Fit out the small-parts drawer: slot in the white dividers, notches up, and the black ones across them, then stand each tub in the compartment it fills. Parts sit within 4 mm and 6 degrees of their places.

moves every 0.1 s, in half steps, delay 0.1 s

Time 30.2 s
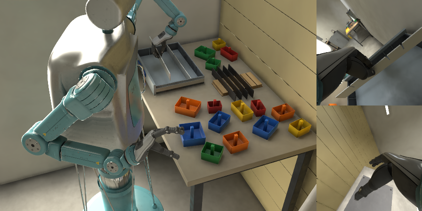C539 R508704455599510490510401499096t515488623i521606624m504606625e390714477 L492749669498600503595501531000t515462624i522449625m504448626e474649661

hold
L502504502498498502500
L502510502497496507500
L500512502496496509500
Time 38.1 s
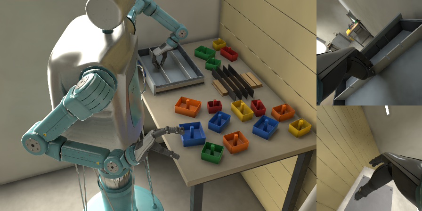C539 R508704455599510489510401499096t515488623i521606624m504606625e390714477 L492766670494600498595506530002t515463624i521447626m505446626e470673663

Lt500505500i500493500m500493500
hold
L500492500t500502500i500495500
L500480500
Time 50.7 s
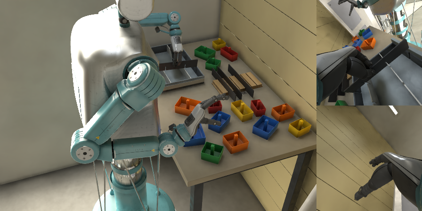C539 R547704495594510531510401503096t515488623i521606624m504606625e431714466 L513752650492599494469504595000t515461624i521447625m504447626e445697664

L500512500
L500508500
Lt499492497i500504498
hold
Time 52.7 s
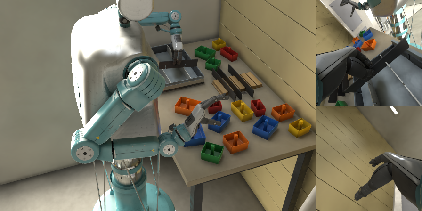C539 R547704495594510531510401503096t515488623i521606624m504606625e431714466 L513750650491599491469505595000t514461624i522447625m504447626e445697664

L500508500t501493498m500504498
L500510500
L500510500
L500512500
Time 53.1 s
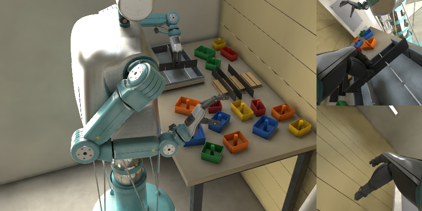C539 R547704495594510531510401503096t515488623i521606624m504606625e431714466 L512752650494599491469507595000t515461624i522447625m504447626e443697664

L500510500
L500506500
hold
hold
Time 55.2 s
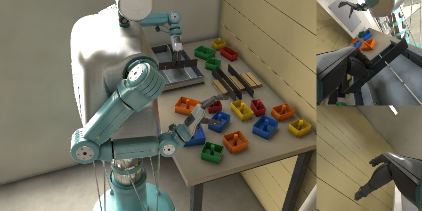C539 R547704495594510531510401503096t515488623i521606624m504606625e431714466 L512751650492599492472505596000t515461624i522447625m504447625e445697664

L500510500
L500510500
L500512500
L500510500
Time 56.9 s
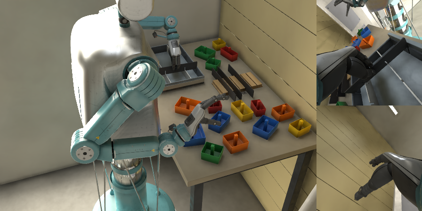C539 R547704495594510531510401503096t515488623i521606624m504606625e431714466 L512757650501600495472505596000t515461624i522447625m504447625e440698663

hold
hold
L500502500502500498500
L498502500501500494500
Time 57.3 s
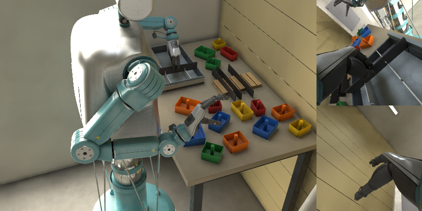C539 R547704495594510531510401503096t515488623i521606624m504606625e431714466 L512757650502600495472505596000t515461624i522447625m504447625e440698663

L498504500
L500508500499500496500
L500512500t500492497i499504499
L502512500
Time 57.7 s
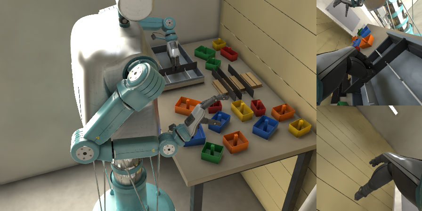C539 R547704495594510531510401503096t515488623i521606624m504606625e431714466 L512759650506600495472506596000t515461624i522447625m504447625e439698663

L502512502
L502512502
L502512502
L502512502
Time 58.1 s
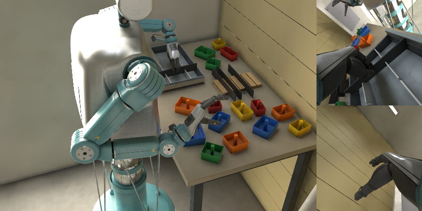C539 R547704495594510531510401503096t515488623i521606624m504606625e431714466 L512761650506600495472506596000t515461624i521447626m504447625e439699662

L502512500
L502512500
L502512502
L502512502
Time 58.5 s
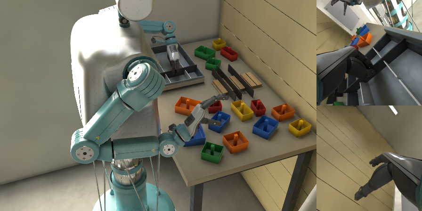C539 R547704495594510531510401503096t515488623i521606624m504606625e431714466 L512764650506600495472507596000t515461624i521447626m504447625e439701662

L502512502
L502512500
L502512500t499493498m500504498
hold
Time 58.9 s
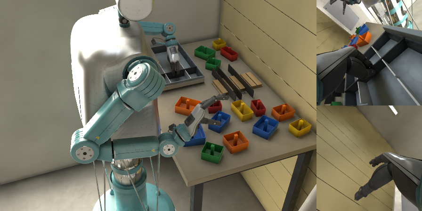C539 R547704495594510531510401503096t515488623i521606624m504606625e431714466 L512766650506600495472507596000t515461624i521447626m504447625e440702661

hold
Lt499493498i500503499
Lt500497499i500501499m500501499
Lt500501500i500499500m500499500
Li500499500m500499500
Lt500502500i500498500m500498500
Lt500502500i500498500m500498500
Lt500505500i500495500m500495500
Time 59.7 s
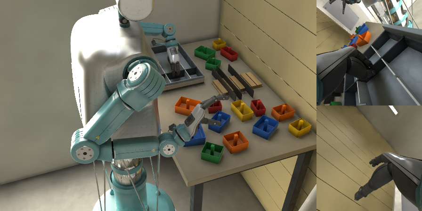C539 R547704495594510531510401503096t515488623i521606624m504606625e431714466 L512767650506600495472506596003t515463624i521445625m504446625e440702661

Li500494500m500494500
L500490500
L500478500
L506456499500496500500e495474515
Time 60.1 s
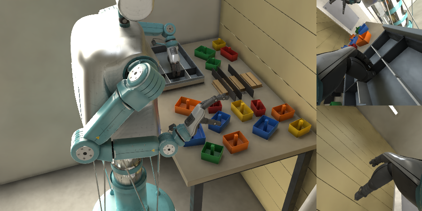C539 R547704495594510531510401503096t515488623i521606624m504606625e431714466 L512766650506600495472507596013t514467624i521439625m504440625e440702661

L515434495500490502500
L538430487500474502500
L567440479500456502500
L587460475500442502500
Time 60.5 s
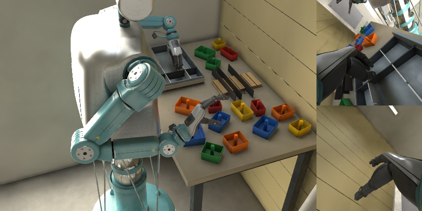C539 R547704495594510531510401503096t515488623i521606624m504606625e431715466 L516754649505600496463506593014t515467624i521439625m504439625e439697664

L594480473500438502500
L596494471500436502500
L596500471500436502500
L594502471500436502500
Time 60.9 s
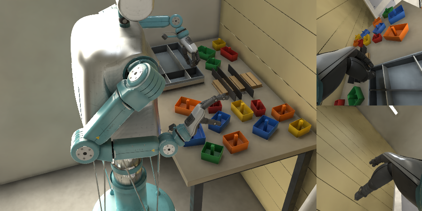C539 R547704495595510531510401503096t515488623i521606624m504606625e431715466 L535749643504600499427504568014t515467624i521439625m504439625e446700662

L594502471500436502500
L596500471500436502500
L596502473500436502500
L596508473500436502500
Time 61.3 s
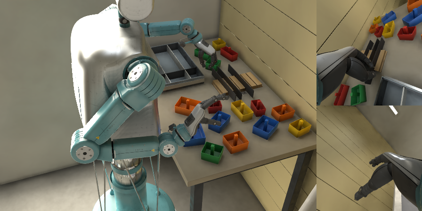C539 R547704495595510531510401503096t515488623i521606624m504606625e431715466 L555749637502600500404502528014t515467624i521439625m504439625e461708656

L594516471500436502500
L584528473500442502500
L571542478500452502500
L544544488500468500500
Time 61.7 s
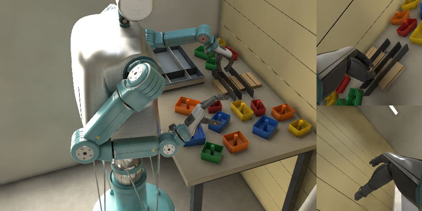C539 R547704495595510531510401503096t515488623i521606624m504606625e431715466 L574752631500600500401500483014t515467624i521439625m504439625e480714641

L519536494502484500500
L504522499
hold
hold
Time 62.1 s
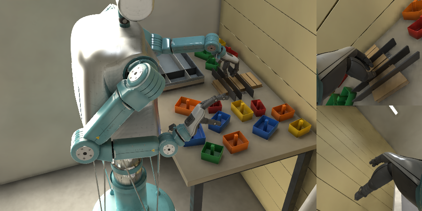C539 R547704495595510531510401503096t515488623i521606624m504606625e431715466 L581758629500600500405500469014t515467624i521439625m504439625e486716634

L500502498
hold
L500512498
L500524498498498500500t501499500i500501500m500501500
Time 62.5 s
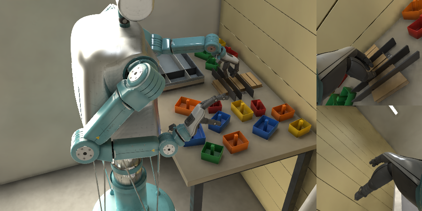C539 R547704495594510531510401503096t515488623i521606624m504606625e431715466 L581759629500600500405500469014t515467624i521439625m504439625e486716634

L500530498t501496500i500505500m500505500
L500528500
L500522500t500496500i500505500m500506500
L500514500t500497500i500505500m500506500
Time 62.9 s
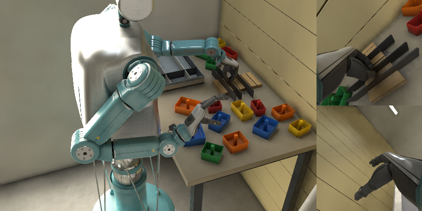C539 R547704495594510531510401503096t515488623i521606624m504606625e431715466 L581764629500600500405500468007t515465624i521442626m504443626e485717632

L500508500t500497500i500506500m500506500
Lm500501500
Lt500497499i500502499m501501499
Lt501493498i500503498m501502498
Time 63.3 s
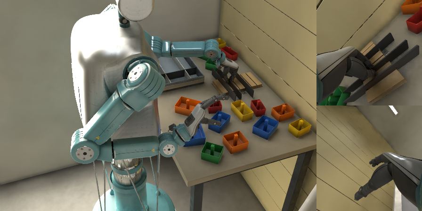C539 R547704495594510531510401503096t515488623i521606624m504606625e431715466 L581766629500600500405500468001t515463625i521447626m504447626e485718632

Lt501492497i499504497m500503498
Lt501492497i499505498m500504498
L500496500
L500486500
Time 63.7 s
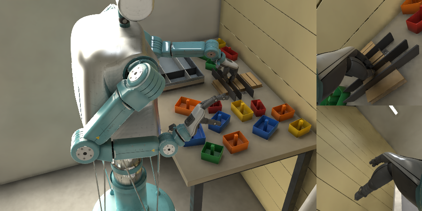C539 R547704495594510531510401503096t515488623i521606624m504606625e431715466 L581766629500600500405500468000t515461624i521447625m504447625e485718632

L500468500
L500444500
L495426503500504500500
L474422514500516500500
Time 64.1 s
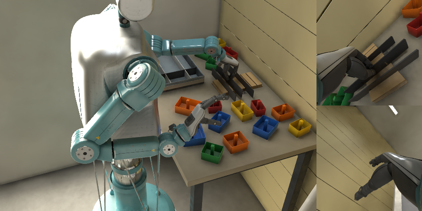C539 R547704495594510531510401503096t515488623i521606624m504606625e431715466 L581760629500600500405500468000t516461624i521447625m504448625e486717633

L456434524498528500500
L445456529498534500500
L443472529498536500500
L443486529496536501500
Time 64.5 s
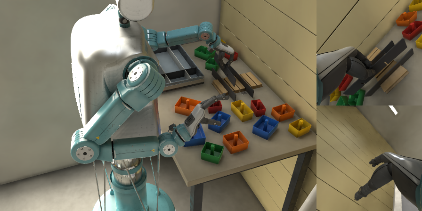C539 R547704495594510531510401503096t515488623i521606624m504606625e431715466 L573746633500600499401500485000t516461624i521447625m504448625e479713643

L443492529496536501500
L441498529498536500500
L443498529498536500500
L443500529496536501500
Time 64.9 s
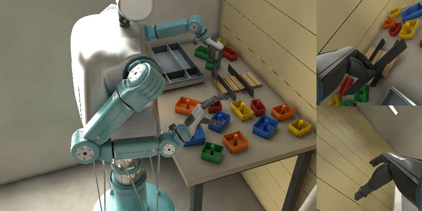C539 R547704495594510531510401503096t515488623i521606624m504606625e431715466 L560744639500600498401500511000t516461624i521447625m504448625e467710653

L443500529497536503500
L443502529498536502500
L443500529498536500500
L443500529498536502500
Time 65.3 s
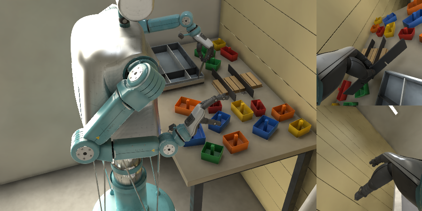C539 R547704495594510531510401503096t515488623i521606624m504606625e431715466 L548744645498600497407500537000t516461624i521447625m504448625e457705659

L443500529498536502500
L443500529497536503500
L443500529497536503500
L443500529498536502500
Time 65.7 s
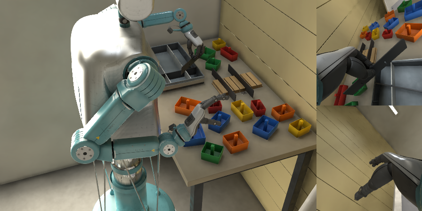C539 R547704495594510531510401503096t515488623i521606624m504606625e431715466 L536744651496600496420500560000t516461624i521447625m504448625e450700662

L443500529500536502500
L442502527498536502500
L442504527498536502500
L443506529498536502500
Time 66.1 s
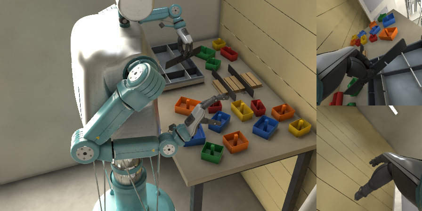C539 R547704495594510531510401503096t515488623i521606624m504606625e431715466 L523744657494600496439500579000t516461624i521447625m504448625e446697664

L444510527499536504500
L450514525500532502500
L459514519500526502500
L472514512500518502500
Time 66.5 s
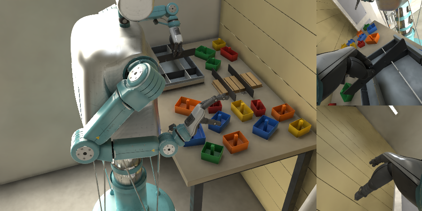C539 R547704495594510531510401503096t515488623i521606624m504606625e431715466 L512746663492600497461500592000t516461624i521447625m504448625e444694665

L485514507500510502500
hold
hold
hold
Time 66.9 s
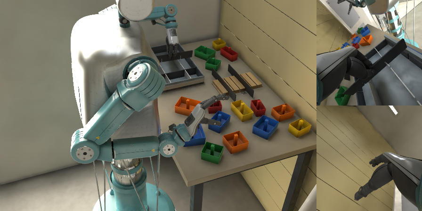C539 R547704495594510531510401503096t515488623i521606624m504606625e431715466 L508748665491600498469500595000t516461624i521447625m504448625e444694665

L500502500
L500506500494504499500
L500510498489506498500
L500512498487506499500
L500510498490506500500
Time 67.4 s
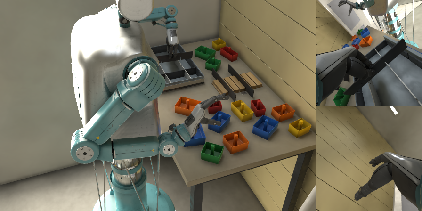C539 R547704495594510531510401503096t515488623i521606624m504606625e431715466 L508750665491599494471503596000t516461624i521447625m504448625e445696665

hold
L500500500t500493498m500503499
L498500500500500500500
hold
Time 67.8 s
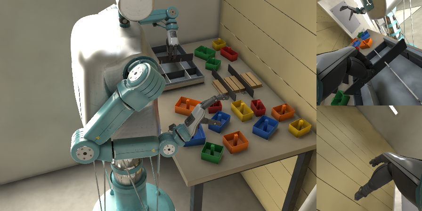C539 R547704495594510531510401503096t515488623i521606624m504606625e431715466 L508751665491599490474508596000t516461624i521447625m504448625e447697664

hold
hold
L500500500498500498500
L500502500
L500506500
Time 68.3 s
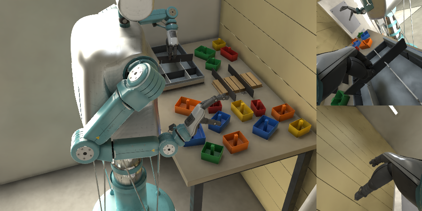C539 R547704495594510531510401503096t515488623i521606624m504606625e431715466 L507751665491599489474509596000t515461624i521447625m504448625e447697664

L500510500
L500512500
L500512500
L500510500
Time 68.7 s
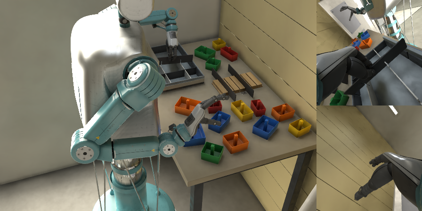C539 R547704495594510531510401503096t515488623i521606624m504606625e431715466 L507753665492599488474509596000t515461624i521447625m504448625e447698664

L500506500
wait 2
L500500500
hold
L500506498503500495500
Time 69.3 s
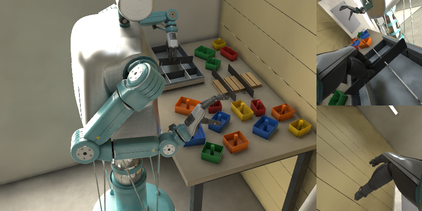C539 R547704495594510531510401503096t515488623i521606624m504606625e431715466 L507754665492599488474509596000t515461624i521447625m504448625e448699663

L500510498506500490500
L498508498504500489500
L498506498502500491500
L500506500
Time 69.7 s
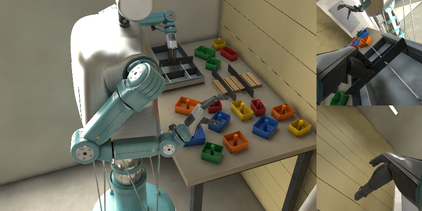C539 R547704495594510531510401503096t515488623i521606624m504606625e431715466 L507756665497600491475508596000t515461624i521447625m504448625e445699663

L498506500503500495500
L498506500503500493500
L498506500
L500506498502500498500
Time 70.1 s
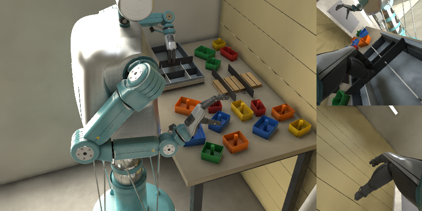C539 R547704495594510531510401503096t515488623i521606624m504606625e431715466 L507757664501600493475507597000t516461624i521447625m504448625e442698663

hold
hold
L500500502
L500504502498500498500
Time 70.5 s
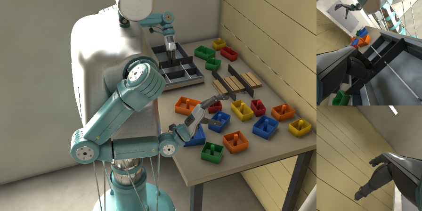C539 R547704495594510531510401503096t515488623i521606624m504606625e431715466 L507758664502600493475507597000t516461624i521447625m504448625e441699663

L500508502495500497500
L500510502
L502512502
L502512502
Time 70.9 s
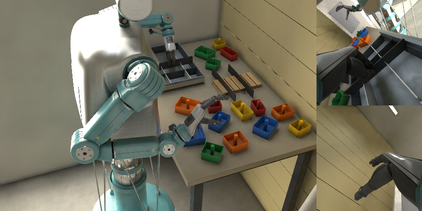C539 R547704495594510531510401503096t515488623i521606624m504606625e431715466 L507759664503600491475509596000t516461624i521447625m504448625e442699663

L502512500
L502512500t498493498i500505498
L502512500
L502512502
